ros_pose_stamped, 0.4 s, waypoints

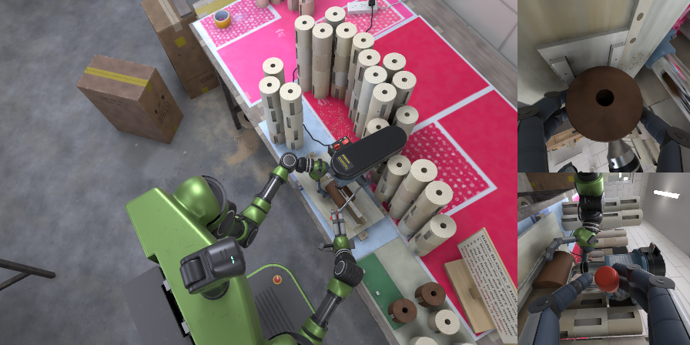R 463 117 939, 42 91 0, -2 1 100, 28, tips 0 -24 146, 12 20 146, -12 23 147. L 560 243 808, 30 -74 -61, 90 0 43, 74, tips 0 46 145, 12 -46 146, -12 -45 146. Base. Camera 153 -191 2319, 10 41 -91, 86 -49 -13
right_pose: {position: {x: 0.4629, y: 0.1166, z: 0.9386}, orientation: {x: 0.144, y: 0.691, z: 0.690, w: 0.159}}
right_gripper: {position: 0.0282}
right_thumb: {thumb_x: 0.0000, thumb_y: -0.0237, thumb_z: 0.1456}
right_index: {index_x: 0.0115, index_y: 0.0196, index_z: 0.1462}
right_middle: {middle_x: -0.0115, middle_y: 0.0234, middle_z: 0.1472}
left_pose: {position: {x: 0.5596, y: 0.2429, z: 0.8079}, orientation: {x: 0.693, y: 0.569, z: -0.133, w: 0.422}}
left_gripper: {position: 0.0744}
left_thumb: {thumb_x: 0.0000, thumb_y: 0.0457, thumb_z: 0.1452}
left_index: {index_x: 0.0115, index_y: -0.0461, index_z: 0.1461}
left_middle: {middle_x: -0.0115, middle_y: -0.0453, middle_z: 0.1459}
base: {forward: 0.0000, left: 0.0000, turn_left: 0.000}

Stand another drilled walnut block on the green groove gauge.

right_pose: {position: {x: 0.4594, y: 0.1157, z: 0.9966}, orientation: {x: 0.249, y: 0.663, z: 0.704, w: 0.052}}
right_gripper: {position: 0.0091}
right_thumb: {thumb_x: 0.0000, thumb_y: -0.0243, thumb_z: 0.1455}
right_index: {index_x: 0.0115, index_y: 0.0228, index_z: 0.1468}
right_middle: {middle_x: -0.0115, middle_y: -0.0022, middle_z: 0.1370}
left_pose: {position: {x: 0.5595, y: 0.2405, z: 0.8069}, orientation: {x: 0.693, y: 0.568, z: -0.135, w: 0.422}}
left_gripper: {position: 0.0595}
left_thumb: {thumb_x: 0.0000, thumb_y: 0.0135, thumb_z: 0.1398}
left_index: {index_x: 0.0115, index_y: -0.0199, index_z: 0.1426}
left_middle: {middle_x: -0.0115, middle_y: -0.0186, middle_z: 0.1414}
